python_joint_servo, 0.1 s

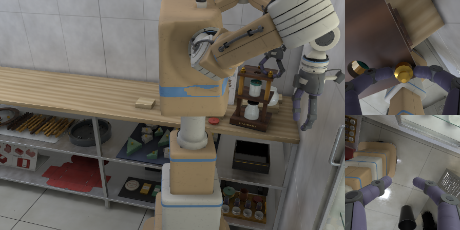R joints 148 54 -123 137 -78 33 -105, 265 -332 420, 0 0 -100, 3 -100 0, 33, tips 0 -25 146, 0 24 147. L joints 110 40 -120 104 -70 11 -80, 390 312 284, 0 0 -100, 63 -78 0, 29, tips 0 24 130, 0 -22 130. Torso joints 647. Base. Camera -87 -1032 838, 1 87 -49, 100 -1 0
right.servo_j([2.587, 0.947, -2.143, 2.396, -1.365, 0.581, -1.830])
right.gripper.move(0.033)
right.move_thumb(0.000, -0.025, 0.146)
right.move_index(0.000, 0.024, 0.147)
left.servo_j([1.928, 0.702, -2.094, 1.807, -1.227, 0.195, -1.398])
left.gripper.move(0.029)
left.move_thumb(0.000, 0.024, 0.130)
left.move_index(0.000, -0.022, 0.130)
torso.move(0.647)
base.move(0.000, 0.000, 0.000)

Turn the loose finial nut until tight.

right.servo_j([2.590, 0.947, -2.142, 2.395, -1.367, 0.584, -1.831])
right.move_thumb(0.000, -0.026, 0.146)
left.servo_j([1.897, 0.715, -2.034, 1.802, -1.273, 0.181, -0.886])
torso.move(0.646)
